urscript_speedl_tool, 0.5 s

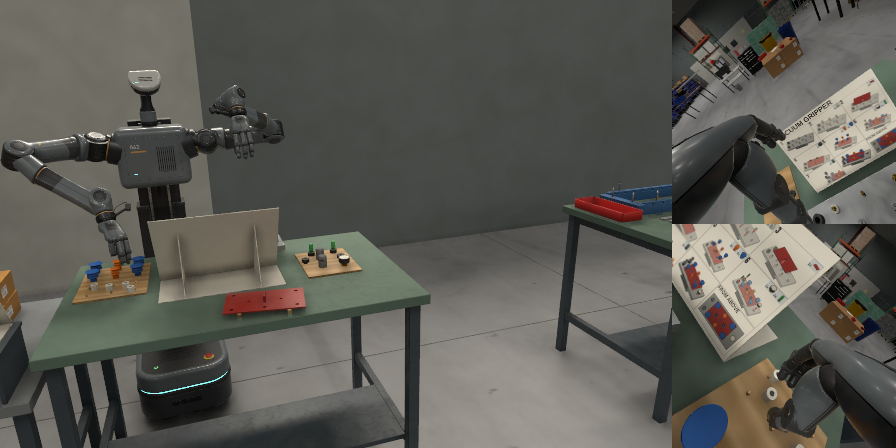R -762 587 1613, 1 100 -1, 61 -1 -79, 38, tips 17 20 123, 26 74 124, 6 74 124, -13 40 67. L -364 266 1817, 0 100 0, -34 0 94, 96, tips 17 13 122, 29 -106 123, 6 -107 125, -18 -107 121. Base. Camera 692, -1 29 96, 100 4 0

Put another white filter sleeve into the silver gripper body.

speedl(in_tool([-0.162, -0.032, 0.069, 0.01, -0.01, 0.22]), a=5) # right
rq_move(155) # right
set_thumb([0.000, 0.000, 0.000]) # right
set_index([0.000, 0.000, 0.000]) # right
set_middle([0.000, 0.000, 0.000]) # right
set_ring([0.000, 0.000, 0.000]) # right
speedl(in_tool([0.000, 0.000, 0.000, 0.00, 0.00, 0.00]), a=5) # left
rq_move(0) # left
set_thumb([0.000, 0.000, 0.000]) # left
set_index([0.000, 0.000, 0.000]) # left
set_middle([0.000, 0.000, 0.000]) # left
set_ring([0.000, 0.000, 0.000]) # left
set_base([0.000, 0.000, 0.000])
